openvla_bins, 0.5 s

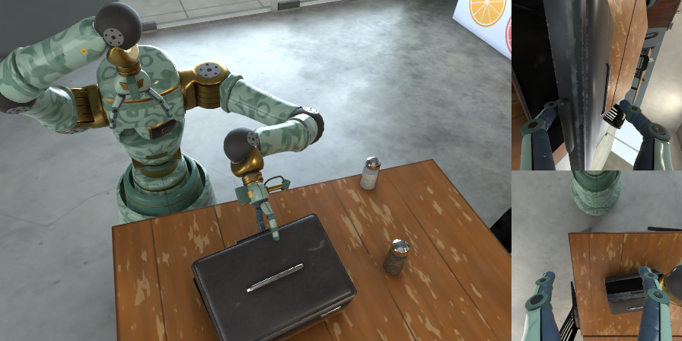R -202 -92 749, 0 69 72, 95 -23 22, 83, tips 0 -50 96, 0 49 97. L 27 116 755, 31 94 -15, 23 -23 -95, 51, tips 0 29 97, 0 -33 96. Camera 1509, 0 -70 -72

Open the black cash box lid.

128 128 128 128 128 128 255 128 128 128 128 128 128 154 136 57 108 134 122 125 128 128 128 128 130 128
